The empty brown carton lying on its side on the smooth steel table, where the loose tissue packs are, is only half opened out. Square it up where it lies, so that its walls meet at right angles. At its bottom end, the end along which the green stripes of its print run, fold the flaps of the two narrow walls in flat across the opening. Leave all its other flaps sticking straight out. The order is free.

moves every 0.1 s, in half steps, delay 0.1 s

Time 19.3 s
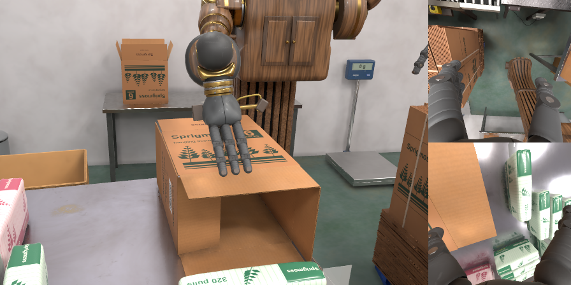C522 R515594453514597478515476404126t500398625i523602629m500602629r477602629e502562548 L671563568500600500402500482126t500576645i523426647m500426647r477426647e681463643

R602500524504476500500
R601502527504476500500
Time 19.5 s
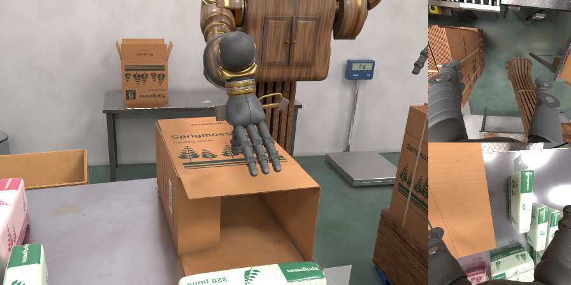C522 R527594456516597481525478406126t500398625i523602629m500602629r477602629e509563548 L671563568500600500402500482126t500576645i523426647m500426647r477426647e681463643

R601502527503476501500
R600502530502476499500
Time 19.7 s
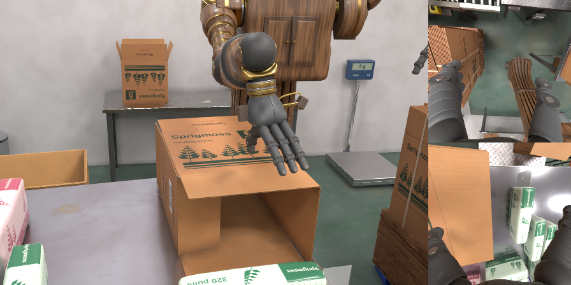C522 R538594458517597484533479408126t500398625i523602629m500602629r477602629e515563549 L671563568500600500402500482126t500576645i523426647m500426647r477426647e681463643

R601502532503476498500
R601502532503476498500
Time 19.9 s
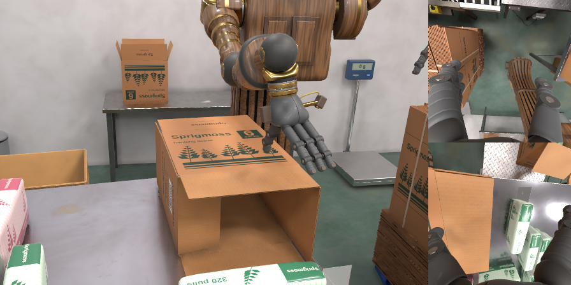C522 R550594462519597487542480411126t500398625i523602629m500602629r477602629e521564550 L671563568500600500402500482126t500576645i523426647m500426647r477426647e681463643

R598504529501476497500
R597508525499476498500
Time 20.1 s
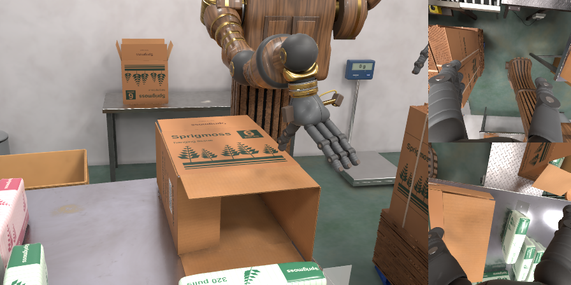C522 R561595466521597490550480416126t500398625i523602629m500602629r477602629e528563551 L671563568500600500402500482126t500576645i523426647m500426647r477426647e681463643

R599514524498474497500
R601516523497474495500
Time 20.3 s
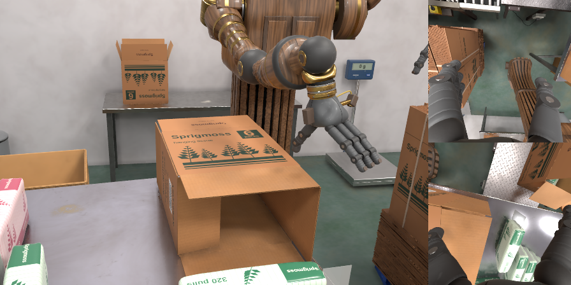C522 R572596468522597491558480421126t500398625i523602629m500602629r477602629e533562552 L671563568500600500402500483126t500576645i523426647m500426647r477426647e681463642

R596528519494472494500
R586544513491468496500
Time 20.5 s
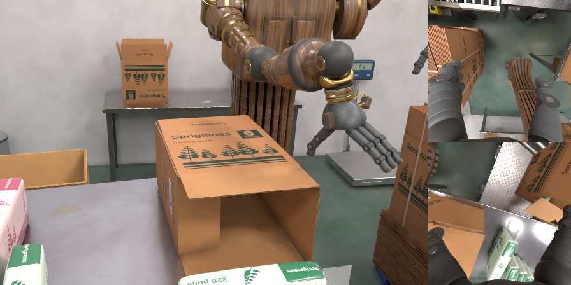C522 R584598470525597492565477428126t500398625i523602629m500602629r477602629e539560553 L671563568500600500402500483126t500576645i523426647m500426647r477426647e681463642

R568564508489468497500
R548576501485468498500
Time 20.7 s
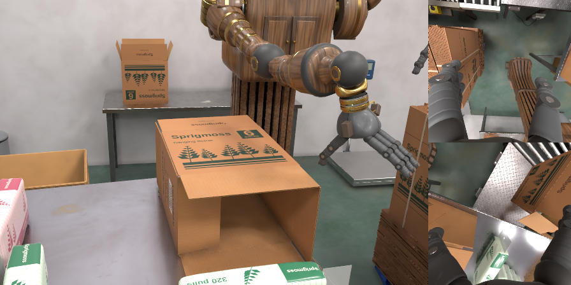C522 R593604472527596492574474437126t500398625i523602629m500602629r477602629e543559555 L671563568500600500402500482126t500576645i523426647m500426647r477426647e681463642

R525584499484468500500
R509580499484472505500
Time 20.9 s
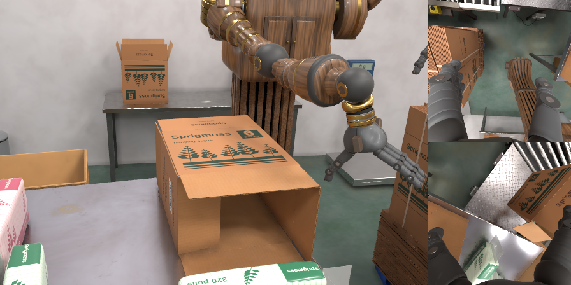C522 R597614472528595490581471449126t500398625i523602629m500602629r477602629e545558555 L671563568500600500402500482126t500576645i523426647m500426647r477426647e681463643

R502546499489482505500
R500514500496494500500
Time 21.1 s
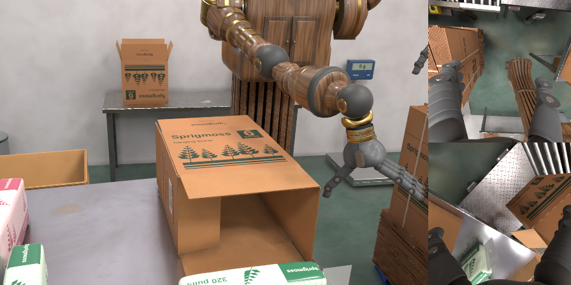C522 R598622472527596488586470458126t500398625i523602629m500602629r477602629e545559556 L671563568500600500402500482126t500576645i523426647m500426647r477426647e681463643

hold
hold
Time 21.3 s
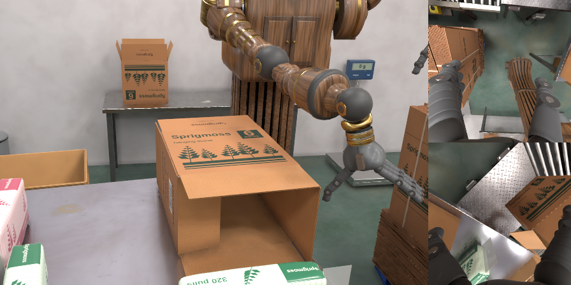C522 R598622471527595487586470460126t500398625i523602629m500602629r477602629e545560556 L671563568500600500402500482126t500576645i523426647m500426647r477426647e681463643

R500498500
hold
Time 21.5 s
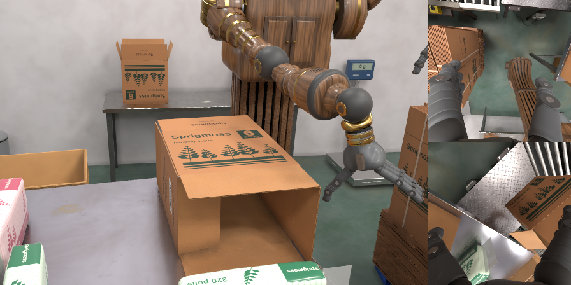C522 R598622471527595487586470460126t500398625i523602629m500602629r477602629e545560556 L671563568500600500402500482126t500576645i523426647m500426647r477426647e681463643

R500502507500494500500
R501510513500484500500
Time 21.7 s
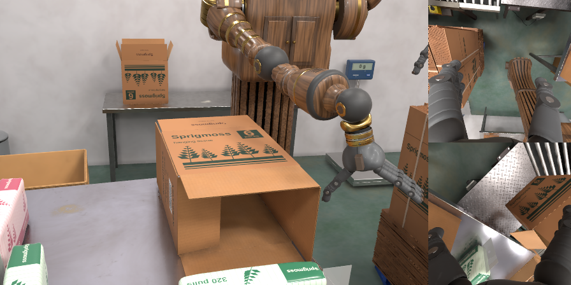C522 R597622472527595487587470460126t500398625i523602629m500602629r477602629e545560557 L671563568500600500402500483126t500576645i523426647m500426647r477426647e681463643

R502520518502478499500
R504524518502472499500
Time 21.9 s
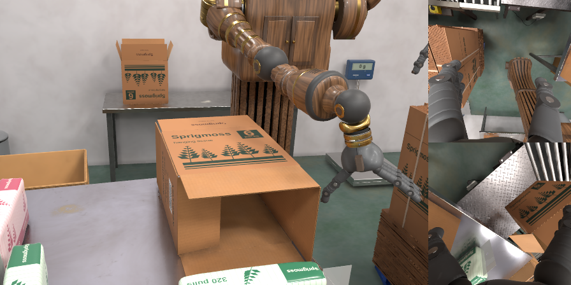C522 R597624474528595489589470467126t500398625i523602629m500602629r477602629e545561557 L671563569500600500402500482126t500576645i523426647m500426647r477426647e681463643

R507526524502468499500
R510524527502466499500
